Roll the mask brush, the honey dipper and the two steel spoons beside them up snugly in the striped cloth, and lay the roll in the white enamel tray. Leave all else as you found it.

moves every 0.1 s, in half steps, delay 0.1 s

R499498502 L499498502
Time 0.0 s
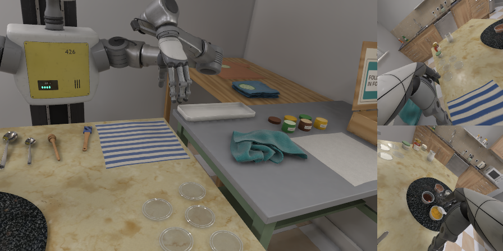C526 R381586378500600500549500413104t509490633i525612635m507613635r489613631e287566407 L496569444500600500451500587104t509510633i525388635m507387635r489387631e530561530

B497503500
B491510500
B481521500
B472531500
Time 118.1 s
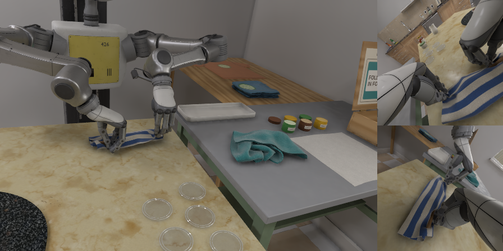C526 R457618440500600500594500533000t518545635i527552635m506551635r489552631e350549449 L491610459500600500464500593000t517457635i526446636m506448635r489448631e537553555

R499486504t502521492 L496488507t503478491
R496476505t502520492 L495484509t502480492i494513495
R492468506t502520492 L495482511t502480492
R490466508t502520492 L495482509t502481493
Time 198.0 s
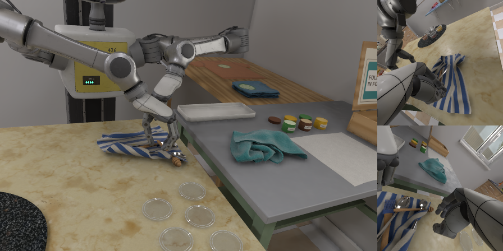C526 R492601425502600498599497487023t515531634i525570636m506570635r489570631e379529432 L491602472503600508539491592000t518450633i525442636m507445635r489446631e558543558

R436502522499564498500 L547474517502486499500t500503500m499499500
R447506525497566495500 L548472515500486500500t500501500
R457512528495566495500 L550472516500486500500m500500499
R465514530495564496500e529502502 L549472518501486498500
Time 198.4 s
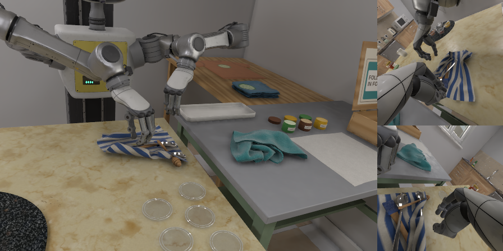C526 R478601429504600497583495445022t515532634i524569636m506570635r489570631e369527432 L501596475502600509529491595000t518453633i525443637m506445635r489445631e558540568

R469516531494564498500e548494507 L547472517501486498500t500499499
R469516531496564499500e559488512 L547472517500486500500
R466516532496566499500 L547472517500486500500
R467516530494566498500 L547472517501486498500i500503499
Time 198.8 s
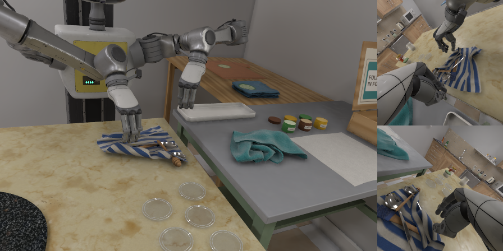C526 R471604435504600491550490414022t515532634i524569636m506570635r489570631e376526433 L511591478501600509519491598000t518453633i525443636m506445634r489445631e558538577

R469516531494566498500 L547472517501486498500
R474514526496554501500e566496518 L538478513500488500500
R486508515498530501500e540496513 L519488507
R495502505
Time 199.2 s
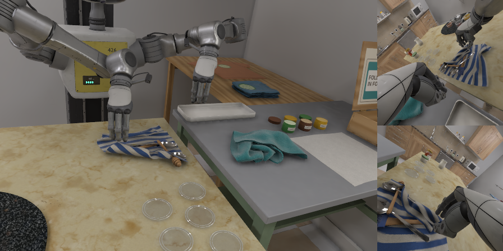C526 R465607441502599487508487401022t515532634i524569636m506570635r489570631e388525436 L521586482500600509510491599000t518453633i526444636m506445634r489445631e558537584

hold
Li499502499
R499506504 L498498501
R500520506
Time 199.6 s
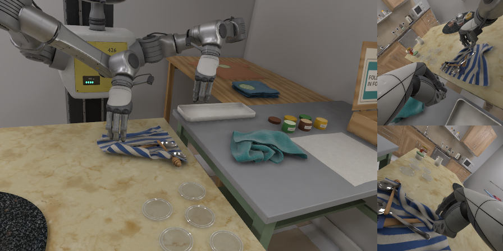C526 R464608441501599486504486401022t515532634i524569636m506570635r489570631e390524437 L522585482500600509509491599000t518453633i526443636m506445634r489445631e557537585

R500532506
R499532504
R499528504
R499522504
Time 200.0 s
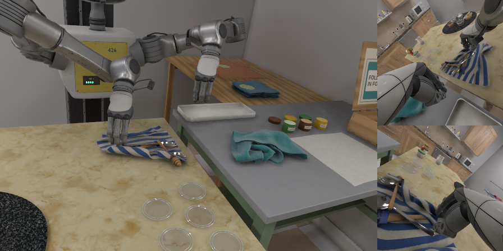C526 R465612442501599486504486401022t515532634i524569636m506570635r489570631e393528436 L522585482500600509509491599000t518453633i526443636m506445634r489445631e557537585

R498514501
hold
R496504501t500499500
hold
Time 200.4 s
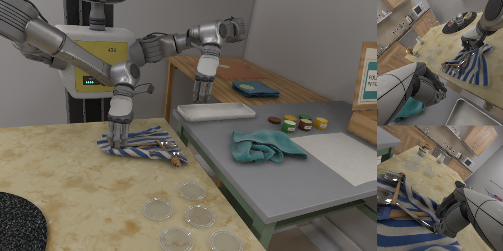C526 R465616442501599486504486401021t516532634i524569636m506570635r489570631e394530435 L522585482500600509509491599000t518453633i526443636m506445634r489445631e557537585

Lt500500499
R498502499
Rt500500501i500496500m500498500r500497500
Rt500503501i500494500m500495500r500495500 Lt500499500
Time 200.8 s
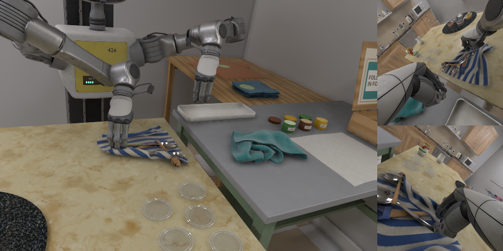C526 R465616442501599486504486401021t516533634i524569636m506570635r489570631e394530435 L522585482500600509509491599000t518453632i526443636m506445634r489445631e557537585

Ri500494499r500495500
Rt501505500i500494500m500495500r500495500
Rt501505500i500495500m500495500r500495500
Rt501505500i500495500m500495500r500495500
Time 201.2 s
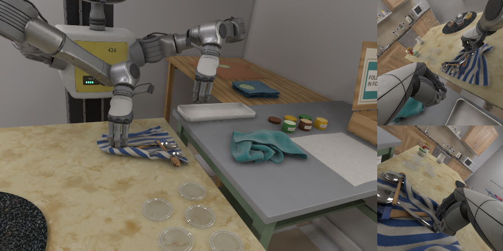C526 R465616442501599486504486401012t516536634i524563635m506565635r489564631e394530435 L522585482500600509509491599000t518453633i526443636m506445634r489445631e557537585

Rt501504500i500493499m500495500r500495500
Rt501505500i500493499m500495500r500495500
Rt501505500i500494499m500495500r500495500
Rt501505500i500494499m500495500r500495500
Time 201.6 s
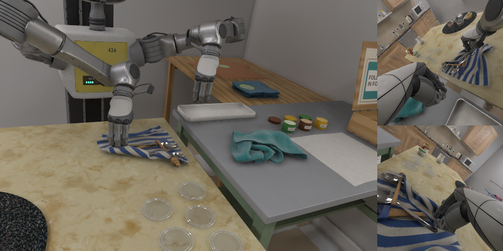C526 R465616442501599486504486401000t517541635i525557636m506559635r489558631e394530435 L522585482500600509509491599000t518453633i526443636m506445634r489445631e557537585

Rt501506500i500499500m500494500r500495500
Rt501506500m500495500
Rt501509497i498495498m500498499
Rt502518493i498490496m500495497
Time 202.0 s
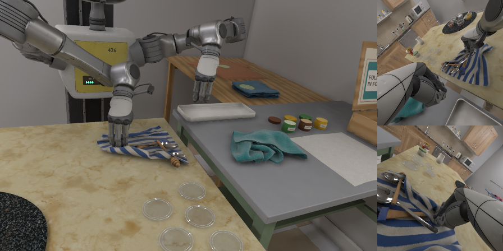C526 R465617442501599486504486401000t517544636i525554636m506554636r489553632e394531435 L522585482500600509509491599000t518453633i526443636m506445634r489445631e557537585

Rt503523491i497488495m500494496
Rt503523491
Rt503523491
Rt503523491
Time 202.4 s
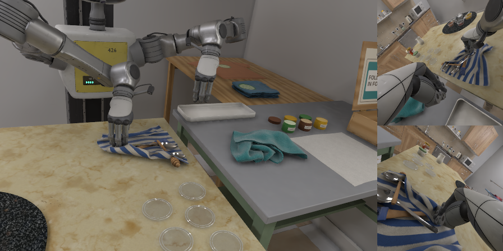C526 R465617442501599486504486401000t518545635i525553635m507552635r489552631e394531435 L522585482500600509509491599000t518453633i526443636m506445634r489445631e557537585

Rt503523491
Rt503523491
Rt503523491
Rt503523491
Rt503523491
Rt503523491
Rt503523491
R498496499t503523491
R499488498t503523491
R497480497t503523491
R497478495t503523491
R497478495t503523491
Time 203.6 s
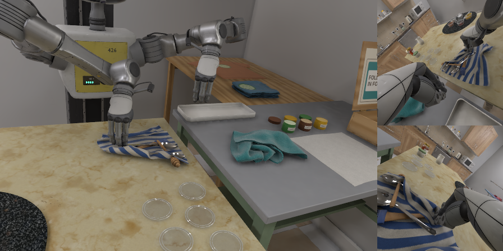C526 R465614442501599486504486401000t518545635i525553635m507552635r489552631e393529435 L522585482500600509509491599000t518453633i526443636m506445634r489445631e557537585

R499478496t503523491
R499480498t503523491e496484505
Rt500501499i500502500m500503500r500504500
hold
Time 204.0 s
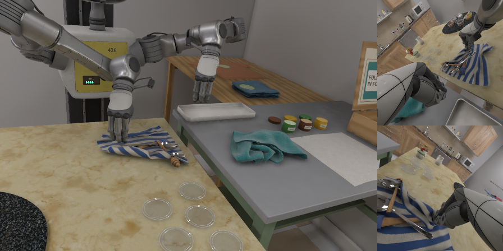C526 R465610441501599486504486401000t518545635i525553635m507552635r489552631e392527436 L522585482500600509509491599000t518453633i526443636m506445634r489445631e557536585

hold
R498498499
Rt501504498
Rm500499500
Rt501505498
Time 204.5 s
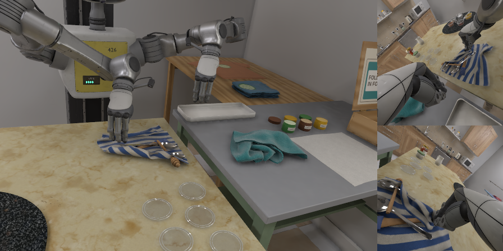C526 R465610441501599486504486401000t517543635i524553635m507555635r489555631e392526436 L522585482500600509509491599000t518453633i526443636m506445634r489445631e557536585

Rt501506498i500501500
hold
Ri501501500
hold
Ri501502500
Rt501504499
hold
Ri500503500
hold
Ri501503500
hold
Ri501503500
Rt501503498i501503500
hold
Rt501504498i501503500
Rt501505499i500502500
Rt501504499i501504500
Rt499495501i502514503m499495494r500497498
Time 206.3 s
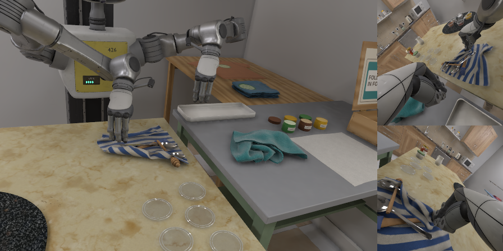C526 R465610441501599486504486401000t517543634i525553635m507554635r489555631e392526436 L522585482500600509509491599000t518453633i526443636m506445634r489445631e557536585

Rt496474503i501536504m499487477r500487485
Rt494463503i495552501m499489460r501481463
Rt493454497i492548496m501498457r501488453
Rt495468495r500502459
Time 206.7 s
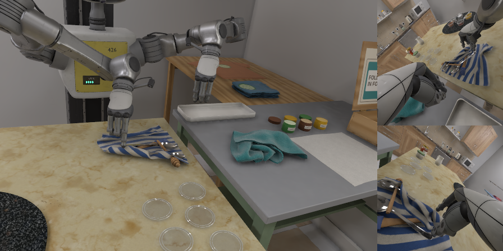C526 R465610441501599486504486401037t512513638i524592639m505540601r489537604e392526436 L522585482500600509509491599000t518453633i526443636m506445634r489445631e557536585

Ri496514496
Ri498508497m500502496
Ri499505498m500502497r500502497
Ri499502499
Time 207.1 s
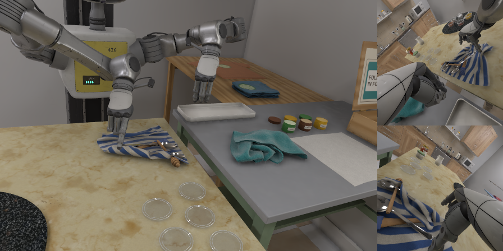C526 R465610441501599486504486401073t509489633i518611635m506545583r489543573e392526436 L522585482500600509509491599000t518453633i526443636m506445634r489445631e557536585

hold
R499496502t501506501i499499500 L499498502
R505494505t501509501i499496500 L503496503i500501500
R512490508t502511501i500493500 L507494504
R516488511t502510500i500494499 L507492504
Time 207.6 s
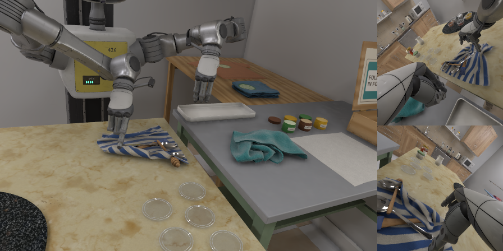C526 R465610441501599486504486401066t509494634i516605636m506547580r489544571e392526437 L522585482500600509509491599000t518453633i526443636m506445634r489445631e557536585

R516488511t502510499 L507492504i499502499
R514488510t502510496i500495499 L507492504
R514488508t503510493i500493497 L509492505501500498500
R516488509t503510490i500490493 L509494505
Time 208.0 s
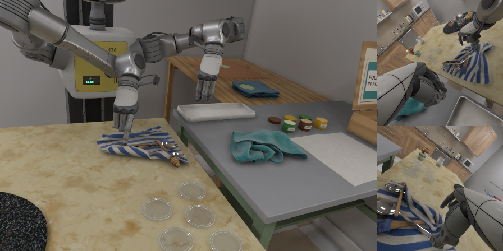C526 R469608443501599486504486401049t512508633i516598636m506547580r489544571e395525438 L524584483500600509509491599000t518453633i526443636m506445634r489445631e557536587

R514490508t503510492i500490490 L507494504
R514490510t502510495i500490491 L507494506
R514492510t501508499i500491495 L507492506
R514492508t501505500i501490498 L507492504
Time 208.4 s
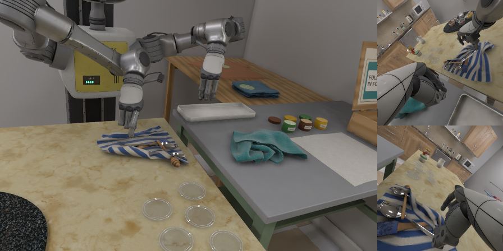C526 R473606444501599486504486401028t515521623i517584625m506547580r489544571e398524440 L527583484501600509509491599000t518453633i526443636m506445634r489445631e557536588

R512494508i501490500 L507492504
R513496506502498501500t501502500i501495500 L507494504
R513498506504498501500t501503500i501495500 L507494504
R513498506504498499500t500503500i500497500 L509494505i500503499
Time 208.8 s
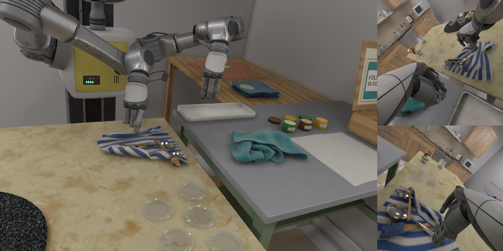C526 R476605446500599487505487401018t516526622i518573624m506547580r489544571e401524441 L529582484501600509509491599000t518453633i526443636m506445634r489445631e557536589

R512500508504498499500t501505500 L509492505
R512500508504496499500t500503499i500497499m500500499 L507492506
R513502506504496499500t500501500i500499500m500501500 L507492506
R512502503504498499500t500501500 L507494504
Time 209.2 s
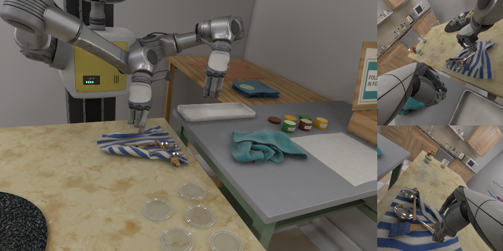C526 R479605447500600490506490401012t516530622i518570624m507547580r489544571e402525441 L531581485501600509509491599000t518453633i526443636m506445634r489445631e557536591

R511504505504498501500m500500501e511504505 L507494504
R513504506506498502500e511502505 L507494504i499502499e497496503
R513504506506498500500 L509492505
R511502505504498499500 L507492504
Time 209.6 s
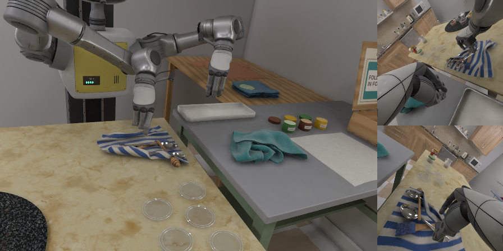C526 R482606448500600494508494401011t516531622i518570624m507547580r489544571e404525442 L533580486501600510509490599000t518453633i526444636m506445634r489445631e556536592

R511504505504498499500 L507494504
R513504506504496499500 L507494504
R513504506504496499500 L509492507
R511504505504498501500 L507492506
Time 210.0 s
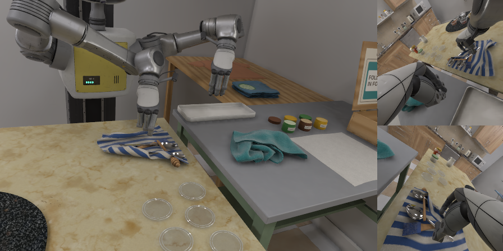C526 R485607449500600497509497400011t516531622i518570624m507547580r489544571e406527442 L535579487501600509509491599000t518453633i526443636m506445634r489445631e556535593

R509502505504498501500 L507492504
R505500504
hold
hold
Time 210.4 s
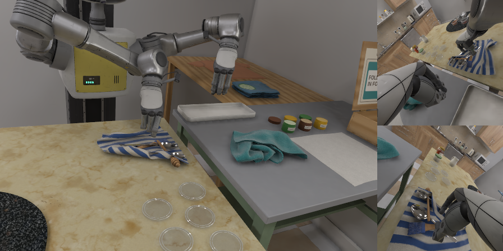C526 R488608450499600500511500401011t516531622i518570624m507547580r489544571e407528442 L537578487501600509509491599000t518453633i526443636m506445634r489445631e556535594

R499516498501504498500
R499534496501508498500
R499540498500506500500
R498532499 Li499503499
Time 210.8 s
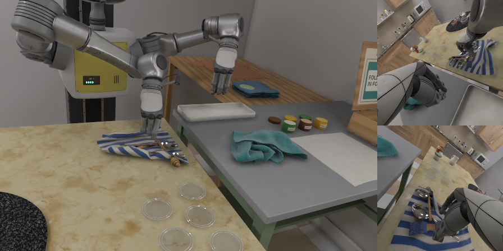C526 R488612450500600500509500400011t516531622i518570624m507547580r489544571e408530441 L537578488501600509509491599000t518453633i526443636m506445634r489445631e556535594

R498522501
R498514501
hold
hold
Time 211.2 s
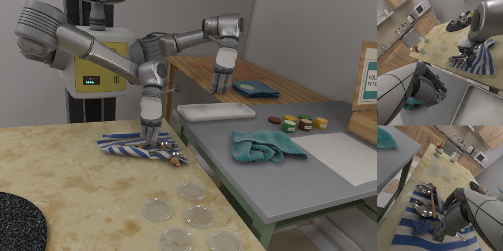C526 R488617450500600500508500400011t516531622i518570624m507547580r489544571e410534441 L537578487501600509509491599000t518453633i526443636m506445634r489445631e556535594

hold
Rt501504500i501496500
R498498499t501505500i501494500
Rt501505500
Rt501505500i500494500
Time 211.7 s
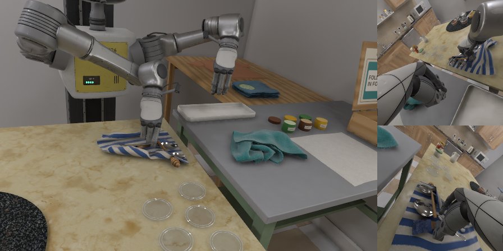C526 R488618450500600500508500400007t517534622i519567624m507547580r489544571e410534441 L537578487501600509509491599000t518453633i526443636m506445634r489445631e556535594

Rt501505500i500494500
Rt501505500i501494500
Rt501505500i501494499
Rt501505500i501495499
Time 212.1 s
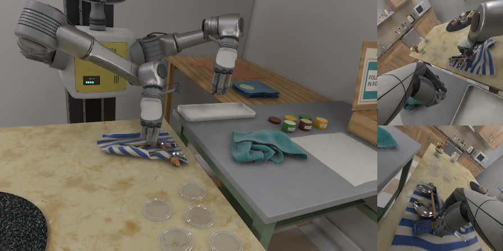C526 R488618450500600500508500400000t518540622i519560625m507547580r489544571e410534441 L537578487501600509509491599000t518453633i526443636m506445634r489445631e556535594

Rt500501500i500498499
Rt500504498i500495497m500500498r500500499
Rt500504498m500500497r500500497
Rt501506497i501494497m500500496r500500497
